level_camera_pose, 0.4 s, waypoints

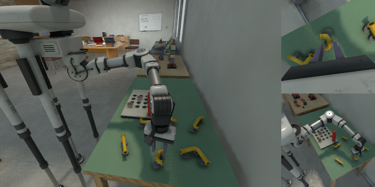R 61 460 356, 0 100 -1, -94 1 34, 34. Base. Camera 538, -2 47 88, 100 3 0
R515615339500600499406501534034 B500500500

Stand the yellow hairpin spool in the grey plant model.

R515625340500600499407501537034
